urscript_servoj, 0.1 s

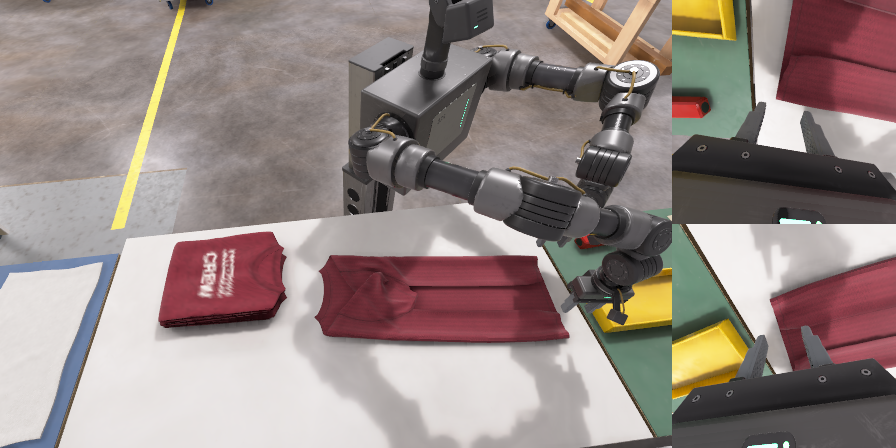R joints 104 2 -126 63 -64 28 22, 638 -115 127, 0 0 -100, -76 -65 0, 48. L joints 103 4 -110 93 -70 12 -50, 509 38 128, 0 0 -100, -76 -65 0, 49. Torso joints 721. Base. Camera 456 -782 956, -43 44 -79, 73 68 -3
servoj([1.8128, 0.0360, -2.1962, 1.0913, -1.1134, 0.4896, 0.3845]) # right
rq_move(144) # right
servoj([1.7985, 0.0629, -1.9177, 1.6169, -1.2296, 0.2154, -0.8800]) # left
rq_move(141) # left
set_torso([0.721])
set_base([0.000, 0.000, 0.0000])

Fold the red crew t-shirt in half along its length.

servoj([1.7812, 0.0504, -2.1952, 1.1115, -1.0920, 0.4496, 0.3849]) # right
servoj([1.7583, 0.0441, -1.9300, 1.6097, -1.2138, 0.1771, -0.8590]) # left
rq_move(148) # left
set_base([0.000, 0.000, 0.0002])
